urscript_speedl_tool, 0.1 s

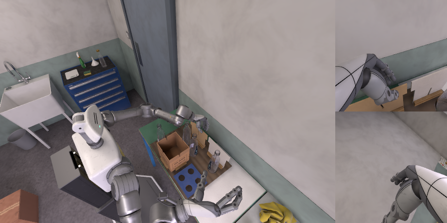R 134 557 177, 63 -1 77, 74 -27 -61, 104, tips 9 -10 133, 25 112 135, 7 113 135, -11 113 131. L 182 894 636, 22 91 -35, -84 0 -54, 23, tips 15 -31 134, 25 -70 136, 6 -70 135, -11 -71 131. Base. Camera 1135, -6 73 68, 100 8 0

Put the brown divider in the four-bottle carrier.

speedl(in_tool([0.000, 0.000, 0.000, 0.00, 0.00, 0.00]), a=5) # right
rq_move(0) # right
set_thumb([0.000, 0.000, 0.000]) # right
set_index([0.000, 0.000, 0.000]) # right
set_middle([0.000, 0.000, 0.000]) # right
set_ring([0.000, 0.000, 0.000]) # right
speedl(in_tool([-0.011, -0.002, 0.023, 0.00, 0.00, 0.00]), a=5) # left
rq_move(200) # left
set_thumb([0.000, 0.000, 0.000]) # left
set_index([0.000, 0.000, 0.000]) # left
set_middle([0.000, 0.000, 0.000]) # left
set_ring([0.000, 0.000, 0.000]) # left
set_base([0.000, 0.000, 0.00])
